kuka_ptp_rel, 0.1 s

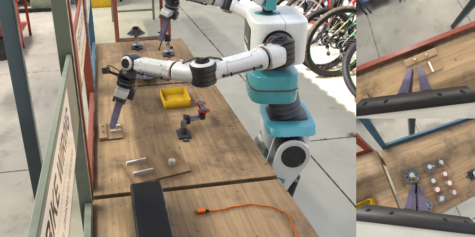R joints 101 68 -83 94 -100 93 -136, 526 -443 215, 32 -13 -94, -35 -94 2, 4. L joints 84 30 -87 65 -106 72 35, 673 223 59, 34 -1 -94, -3 -100 0, 17. Torso joints 376. Base. Camera 346 1775 799, 4 -91 -42, -100 -4 -2

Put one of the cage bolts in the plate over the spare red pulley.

R: PTP_REL {A1 -0.02, A2 -0.03, A3 -0.01, A4 -0.08, A5 0.00, A6 -0.03, A7 -0.05}
R: GRIP(0.4)
L: PTP_REL {A1 -0.03, A2 -1.32, A3 0.13, A4 -2.65, A5 0.30, A6 -0.29, A7 -1.38}
